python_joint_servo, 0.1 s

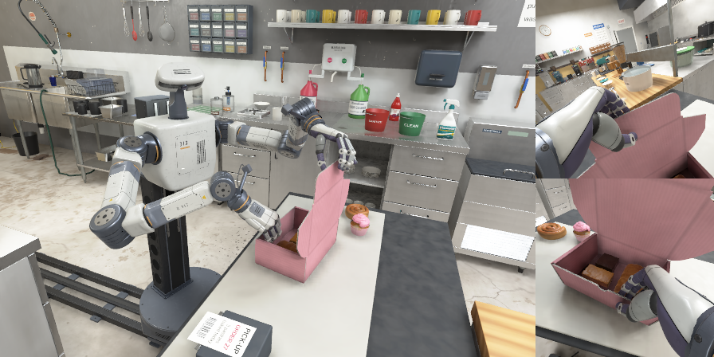R joints 65 40 -53 101 67 -68 47, 603 -91 941, -10 43 -90, 98 22 0, 7, tips 15 36 124, 21 59 125, 4 57 125, -12 55 122, -28 58 109. L joints 87 12 -50 72 38 -69 54, 747 -5 1171, 40 -39 -83, -91 -4 -42, 36, tips 15 -19 125, 21 -71 126, 4 -69 126, -12 -71 121, -28 -90 109. Torso joints 601. Camera 1129 -774 1484, -57 72 -39, 77 63 3
right.servo_j([1.127, 0.698, -0.930, 1.756, 1.172, -1.192, 0.828])
right.gripper.move(0.007)
right.move_thumb(0.015, 0.036, 0.124)
right.move_index(0.021, 0.059, 0.125)
right.move_middle(0.004, 0.057, 0.125)
right.move_ring(-0.012, 0.055, 0.122)
right.move_little(-0.028, 0.058, 0.109)
left.servo_j([1.525, 0.207, -0.871, 1.261, 0.670, -1.205, 0.939])
left.gripper.move(0.036)
left.move_thumb(0.015, -0.019, 0.125)
left.move_index(0.021, -0.071, 0.126)
left.move_middle(0.004, -0.069, 0.126)
left.move_ring(-0.012, -0.071, 0.121)
left.move_little(-0.028, -0.090, 0.109)
torso.move(0.601)

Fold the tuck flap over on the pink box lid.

right.gripper.move(0.000)
right.move_thumb(0.015, 0.041, 0.124)
right.move_index(0.021, 0.054, 0.125)
right.move_middle(0.004, 0.052, 0.125)
right.move_ring(-0.012, 0.051, 0.122)
right.move_little(-0.028, 0.053, 0.109)
left.servo_j([1.526, 0.207, -0.871, 1.260, 0.671, -1.206, 0.939])
left.gripper.move(0.027)
left.move_thumb(0.015, -0.023, 0.125)
left.move_index(0.021, -0.065, 0.126)
left.move_middle(0.004, -0.063, 0.126)
left.move_ring(-0.012, -0.066, 0.121)
